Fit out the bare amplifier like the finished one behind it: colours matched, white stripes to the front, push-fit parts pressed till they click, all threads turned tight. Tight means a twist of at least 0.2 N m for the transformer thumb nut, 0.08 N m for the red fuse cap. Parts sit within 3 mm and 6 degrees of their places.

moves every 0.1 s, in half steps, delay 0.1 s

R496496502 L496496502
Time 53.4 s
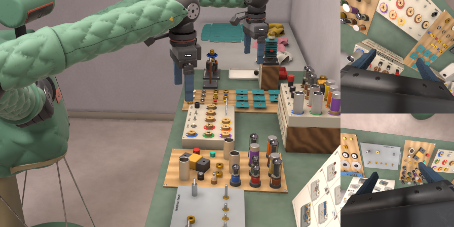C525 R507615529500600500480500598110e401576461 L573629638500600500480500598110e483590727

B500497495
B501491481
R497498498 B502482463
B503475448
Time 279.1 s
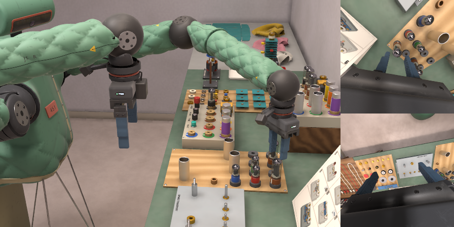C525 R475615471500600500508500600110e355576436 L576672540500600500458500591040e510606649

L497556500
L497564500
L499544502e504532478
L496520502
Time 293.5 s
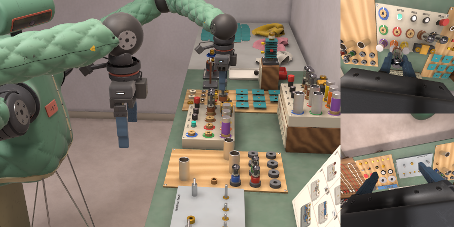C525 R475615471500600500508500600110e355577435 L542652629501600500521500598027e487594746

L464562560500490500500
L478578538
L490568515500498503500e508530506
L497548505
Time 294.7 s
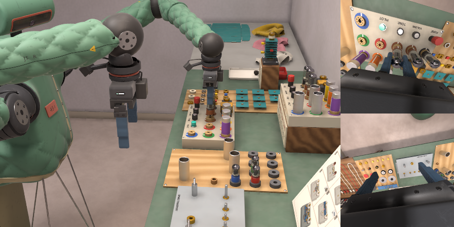C525 R476615471500600500508500600110e355577435 L535672640499600500515500599027e484603755

L496502502
L498502503
L499504502
L499508502
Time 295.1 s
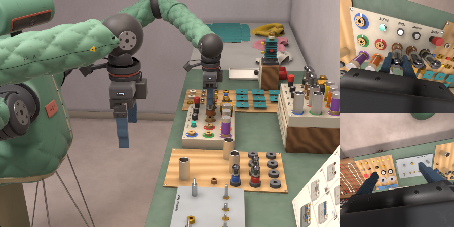C525 R475615471500600500508500600110e355577435 L535672640499600500515500599027e484603755

L499512502
L499514502
L499508502
hold
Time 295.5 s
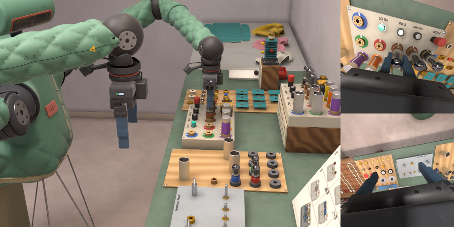C525 R476615471500600500508500600110e355577435 L535675639499600500515500599027e485605755

L498500503
hold
hold
L499508502
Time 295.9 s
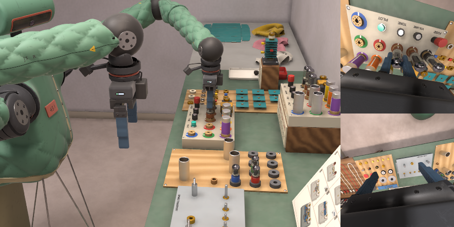C525 R475615471500600500508500600110e355577435 L535675640500600500515500599027e485605755

L499518502
L499524502
L499530502
hold
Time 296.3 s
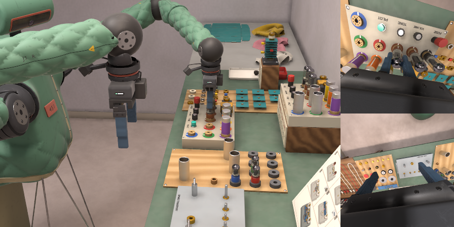C525 R475615471500600500508500600110e355576435 L535676640500600500515500599027e485605755

hold
L499516502e505500493
L499504502e503494492
L499496502e503498495
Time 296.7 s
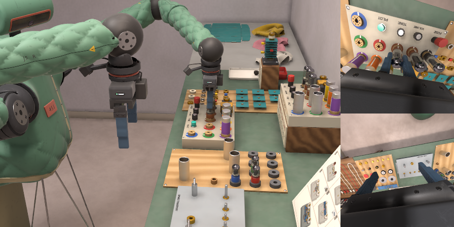C525 R476615471500600500508500600110e356576436 L535676640500600500515500599027e485604754

L499492502
hold
hold
hold
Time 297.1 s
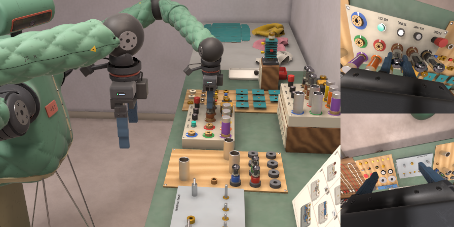C525 R476615471500600500508500600110e355577435 L535676640500600500515500599027e485604755

hold
L499492502500498500512
hold
hold
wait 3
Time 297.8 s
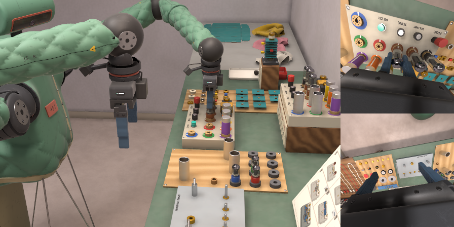C525 R476615471500600500508500600110e355577435 L535675639500600500514500599039e485604755

L498496503500500500500
hold
L499494502
L497468500
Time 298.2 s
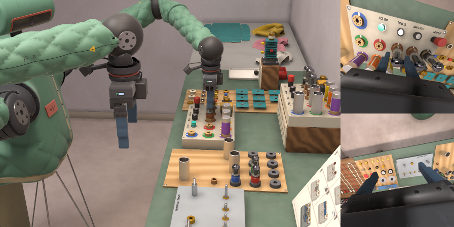C525 R476615471500600500508500600110e355577435 L535675640500600500514500599039e485604755

L498440499
L500424493
L504426478500504500500e508468471
L513446448500510500500e528470444
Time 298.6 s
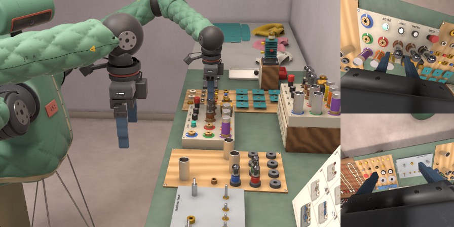C525 R475615471500600500508500600110e355577435 L535662637500600500515500599039e484599753

L521464419500514500500e545478419
L525484400500518500500e557488403
L525498397500518500500e557498400
L525506397498518499500e555504399
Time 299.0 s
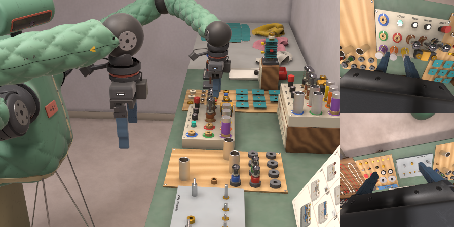C525 R476615471500600500508500600110e355577435 L541658619499600500526500596039e493595736

L525510397498518499500e553508395
L525514397500518497500e550512393
L525516397500518497500e546516391
L526514395498518499500e542520390
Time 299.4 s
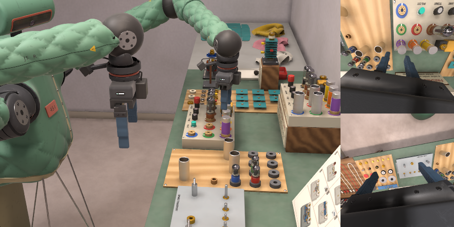C525 R476615471500600500508500600110e355576436 L546661597500600500538500592039e503596716

L526514395500520500500e539524388
L526514395500520500500e533524386
L525512397498518499500e528522385
L525514400498516499500e523526389
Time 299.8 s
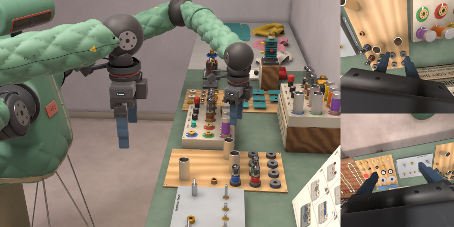C525 R476615471500600500508500600110e355576436 L552664575499600500551500586039e509599694

L525514400498518499500e519528384
L525520400498518499500
L525524400498518499500
L522532408500516497500
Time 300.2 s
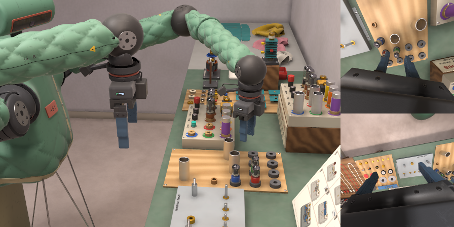C525 R475615471500600500508500600110e355576436 L558668554499600500561500579039e512604672

L520538421500514497500
L513536448498510499500
L506530475
L501520496
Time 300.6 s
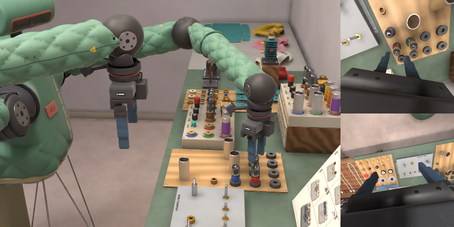C525 R476615471500600500508500600110e355576436 L561676542499600500567501575039e513611660

L499512502
hold
hold
hold
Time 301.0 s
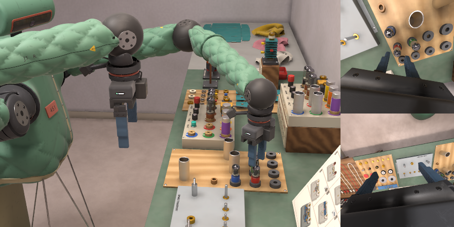C525 R475615471500600500508500600110e355576436 L561678542500600500567500575039e513612659

hold
L498526503500500500495
L498552503e504532483
L496558502
